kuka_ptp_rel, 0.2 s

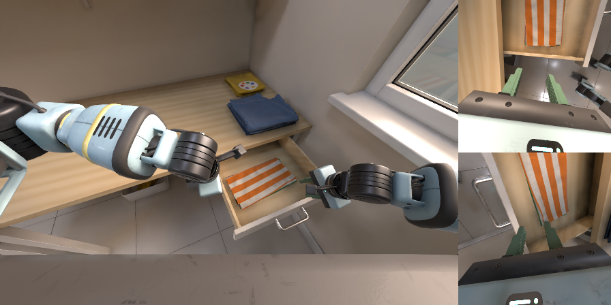R joints 97 71 -97 133 49 -59 -40, 422 -269 814, 38 16 -91, 84 34 42, 38. L joints 118 25 -99 126 66 -82 26, 412 42 897, 32 -9 -94, -93 -22 -29, 50. Torso joints 405. Base. Head 0 52. Camera 190 0 1304, 62 0 -78, 0 -100 0

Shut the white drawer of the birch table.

R: PTP_REL {A1 -3.36, A2 2.35, A3 -0.83, A4 4.01, A5 -8.24, A6 1.62, A7 4.55}
L: PTP_REL {A1 1.48, A2 5.93, A3 -0.38, A4 4.29, A5 -0.76, A6 1.25, A7 -3.19}
